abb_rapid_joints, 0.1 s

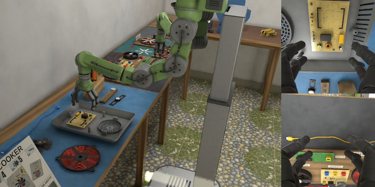R joints 50 0 65 39 132 132 -12, 388 -559 136, 0 0 -100, -7 100 0, 72, tips 18 -44 146, 18 44 147, -18 44 147, -18 -43 147. L joints 6 5 44 55 132 130 -53, 550 250 89, 1 1 -100, 100 0 1, 94, tips 19 55 147, 18 -54 147, -18 -55 147, -18 55 147. Torso joints 768. Base. Camera -178 1542 925, 28 -84 -46, -94 -34 6
T_ROB_R: MoveAbsJ [49.8,0.5,64.5,39.3,132.2,131.6,-11.8], vmax, fine, tool0;
T_ROB_R: g_MoveTo 72.1;
T_ROB_R: Set_thumb [18.4,-44.1,146.4];
T_ROB_R: Set_index [18.4,44.0,146.9];
T_ROB_R: Set_middle [-18.4,44.0,146.9];
T_ROB_R: Set_ring [-18.4,-43.4,146.8];
T_ROB_L: MoveAbsJ [6.1,4.7,43.8,55.3,132.4,129.8,-53.3], vmax, fine, tool0;
T_ROB_L: g_MoveTo 93.5;
T_ROB_L: Set_thumb [18.8,55.3,147.2];
T_ROB_L: Set_index [18.4,-54.2,147.0];
T_ROB_L: Set_middle [-18.4,-54.6,146.8];
T_ROB_L: Set_ring [-18.4,55.1,146.7];
Set_torso [768.5];
Set_base [0.0,0.0,0.0];

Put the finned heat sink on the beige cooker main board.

T_ROB_R: g_MoveTo 72.5;
T_ROB_R: Set_thumb [18.4,-44.0,145.9];
T_ROB_R: Set_index [18.4,44.4,146.9];
T_ROB_R: Set_middle [-18.4,44.4,146.9];
T_ROB_R: Set_ring [-18.4,-43.5,146.9];
T_ROB_L: MoveAbsJ [6.2,4.8,44.9,54.8,131.3,131.5,-54.4], vmax, fine, tool0;
T_ROB_L: g_MoveTo 93.7;
T_ROB_L: Set_thumb [18.8,54.7,147.2];
T_ROB_L: Set_index [18.4,-53.7,147.0];
T_ROB_L: Set_middle [-18.4,-54.3,146.9];
T_ROB_L: Set_ring [-18.4,54.7,146.7];
Set_base [0.1,0.0,0.0];
